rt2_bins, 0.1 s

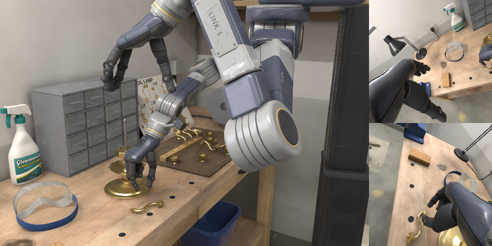R 421 158 88, -10 9 -99, 65 76 0, 11, tips 15 28 124, 15 65 125, 7 44 74, -10 41 66, -22 39 60. L 322 374 413, 0 0 -100, -100 0 0, 96, tips 15 12 123, 21 -106 124, 4 -106 125, -13 -107 122, -28 -104 102. Base. Camera 47 1016 536, 27 -92 -28, -96 -28 0

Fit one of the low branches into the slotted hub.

0 128 128 126 132 131 108 225 128 128 128 128 128 128 128 128 128 128 128 128 128 128 128 128 128 128 128 128 128 0 128 128 128 128 128 128 128 128 128 128 128 128 128 128 128 128 128 128
